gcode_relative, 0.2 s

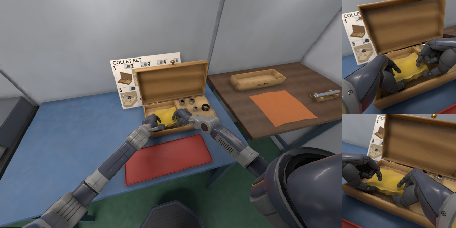R 544 -144 40, 21 50 -84, 97 1 25, 13, tips 15 27 125, 15 67 126, 7 43 71, -10 41 64, -22 40 58. L 544 -64 38, 21 -49 -84, -97 0 -24, 14, tips 15 -27 124, 16 -67 125, 6 -44 74, -10 -40 66, -21 -39 59. Base. Head -14 50. Camera 108 -19 645, 63 -15 -77, -24 -97 0

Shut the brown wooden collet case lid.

T1 G91 G1 X-3.3 Y-0.4 Z16.9 A-0.2 B0.1 C-0.2 S13.3
T1 M100 (middle) 0.0 -0.1 1.2
T1 M100 (ring) 0.0 -0.1 1.1
T1 M100 (little) 0.4 -0.6 1.2
T2 G91 G1 X-4.2 Y2.6 Z17.4 A0.0 B0.0 C0.0 S13.3
